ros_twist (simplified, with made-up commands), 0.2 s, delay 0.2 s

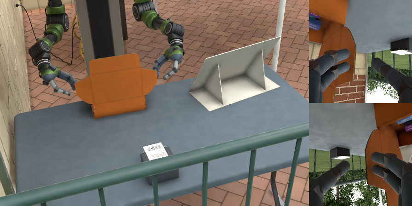R 614 -213 921, 47 67 -57, -82 58 0, 34, tips 0 -26 146, 12 25 146, -12 25 147. L 615 201 922, 47 -67 -57, 82 57 0, 34, tips 0 26 146, 12 -26 147, -12 -25 146. Base. Camera 2191 -147 1876, -81 16 -57, 23 97 -5

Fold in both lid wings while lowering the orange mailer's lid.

right_twist: {linear: {x: 0.003, y: 0.036, z: 0.001}, angular: {x: 0.00, y: 0.00, z: 0.00}}
right_gripper: {position: 0.032}
right_thumb: {thumb_x: 0.000, thumb_y: 0.011, thumb_z: 0.000}
right_index: {index_x: 0.000, index_y: -0.008, index_z: 0.000}
right_middle: {middle_x: 0.000, middle_y: -0.012, middle_z: 0.000}
left_twist: {linear: {x: 0.001, y: -0.033, z: 0.001}, angular: {x: 0.00, y: 0.00, z: 0.00}}
left_gripper: {position: 0.032}
left_thumb: {thumb_x: 0.000, thumb_y: -0.013, thumb_z: 0.004}
left_index: {index_x: 0.000, index_y: 0.012, index_z: 0.000}
left_middle: {middle_x: 0.000, middle_y: 0.008, middle_z: 0.002}
cmd_vel: {linear: {x: 0.000, y: 0.000}, angular: {z: 0.00}}
